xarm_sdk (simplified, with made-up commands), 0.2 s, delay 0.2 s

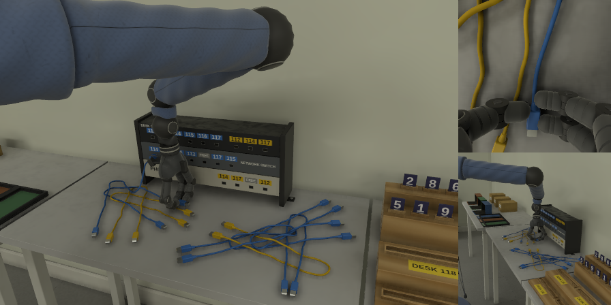R 757 -191 2, 1 -7 -100, 99 -14 2, 5, tips 0 -17 158, 15 9 159, -15 14 159. Base. Camera -197 -680 624, 87 29 -39, 30 -95 -4
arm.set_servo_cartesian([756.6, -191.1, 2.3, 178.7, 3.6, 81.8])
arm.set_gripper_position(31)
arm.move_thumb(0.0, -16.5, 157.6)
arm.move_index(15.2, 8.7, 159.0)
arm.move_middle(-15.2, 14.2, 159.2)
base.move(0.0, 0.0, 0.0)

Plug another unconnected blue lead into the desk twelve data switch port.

arm.set_servo_cartesian([741.5, -190.2, 33.3, 178.6, 3.8, 87.6])
arm.set_gripper_position(0)
arm.move_thumb(0.0, 0.9, 147.8)
arm.move_index(15.2, -5.3, 152.1)
arm.move_middle(-15.2, -0.4, 152.3)
base.move(0.1, 0.0, 0.0)
